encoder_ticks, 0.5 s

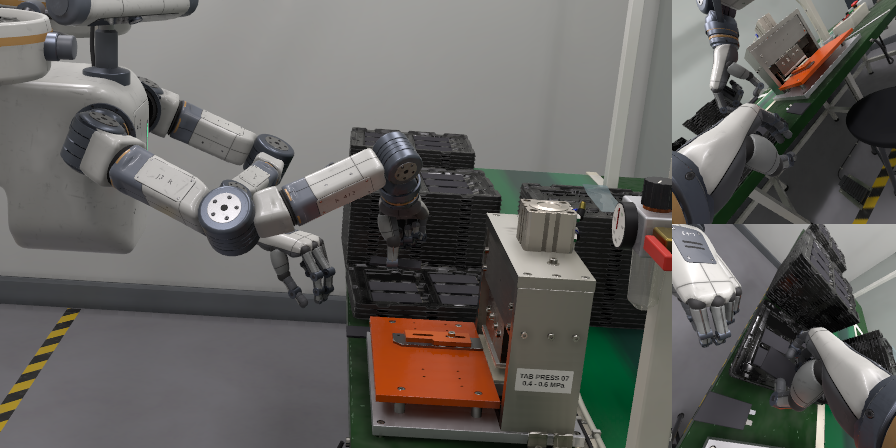R joints 69 31 -37 63 83 -95 -63, 539 -173 91, 10 -4 -99, 11 99 -3, 22, tips 17 21 107, 17 71 108, 6 45 63, -10 42 56, -22 42 51. L joints 68 10 -98 113 2 -74 84, 409 -151 19, 40 -24 -88, -75 47 -47, 22, tips 15 -29 124, 23 -65 125, 6 -65 125, -10 -40 66, -21 -39 59. Torso joints 412. Camera 416 -1742 620, 2 96 -29, 100 0 6
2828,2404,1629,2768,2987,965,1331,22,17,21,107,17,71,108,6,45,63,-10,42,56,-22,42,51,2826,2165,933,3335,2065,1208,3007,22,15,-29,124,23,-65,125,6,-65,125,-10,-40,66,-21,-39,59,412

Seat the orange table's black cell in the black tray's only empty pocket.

2854,2251,1556,2689,2975,1009,1320,7,17,28,105,18,64,105,6,45,63,-10,43,55,-21,41,52,2827,2165,934,3336,2066,1208,3006,22,15,-28,124,24,-65,125,6,-65,125,-10,-40,66,-21,-39,59,411
